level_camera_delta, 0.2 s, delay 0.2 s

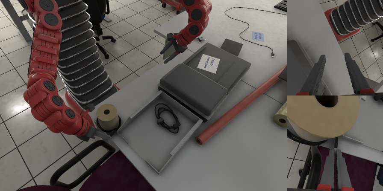R -145 703 298, 50 86 11, 76 -37 -53, 3. L 119 563 676, -44 87 22, -34 -40 85, 44. Camera 730, 2 80 60, 100 -2 0

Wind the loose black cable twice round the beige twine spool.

R498497500499504502497 L500500500
